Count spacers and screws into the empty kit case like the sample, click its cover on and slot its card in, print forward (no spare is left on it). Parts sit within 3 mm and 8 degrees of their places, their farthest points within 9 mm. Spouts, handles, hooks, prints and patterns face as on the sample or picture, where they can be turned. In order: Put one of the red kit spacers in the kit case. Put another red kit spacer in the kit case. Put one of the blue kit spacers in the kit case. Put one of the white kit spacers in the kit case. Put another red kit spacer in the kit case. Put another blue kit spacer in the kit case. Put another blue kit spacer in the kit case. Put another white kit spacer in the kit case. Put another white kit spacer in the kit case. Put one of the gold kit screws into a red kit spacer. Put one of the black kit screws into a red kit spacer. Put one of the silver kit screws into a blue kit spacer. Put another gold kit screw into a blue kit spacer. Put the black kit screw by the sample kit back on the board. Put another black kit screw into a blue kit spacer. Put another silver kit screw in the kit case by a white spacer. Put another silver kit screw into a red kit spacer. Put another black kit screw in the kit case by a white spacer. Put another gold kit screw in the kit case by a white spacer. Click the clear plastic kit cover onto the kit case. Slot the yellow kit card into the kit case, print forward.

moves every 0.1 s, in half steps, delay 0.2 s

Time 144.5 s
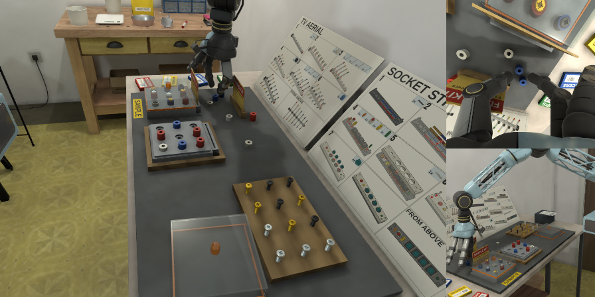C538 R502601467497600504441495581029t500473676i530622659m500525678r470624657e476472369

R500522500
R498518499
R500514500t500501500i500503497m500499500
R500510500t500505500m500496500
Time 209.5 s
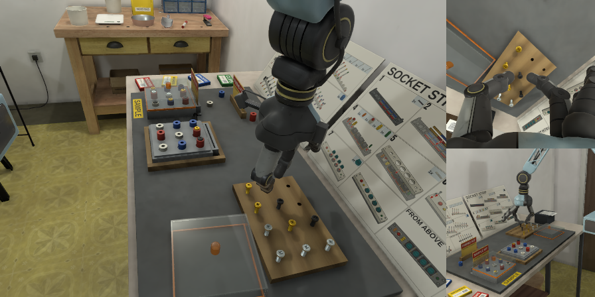C538 R538592346502600504561495579024t500475676i530625657m500522678r470624657e478433299

R564506433501504498500
R557508441
R545508454
R535510463
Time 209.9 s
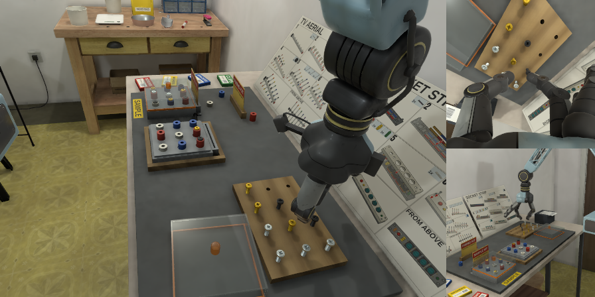C538 R552593331503600504563495578024t500475676i530625657m500522678r470624657e483437290

R526510471
R518512480
R510512490
R505510496500502500500
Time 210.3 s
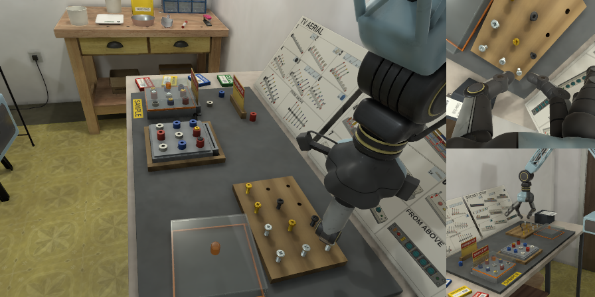C538 R558595324503600504563495578024t500475676i530625657m500522678r470624657e487441286

R501506498
hold
hold
hold
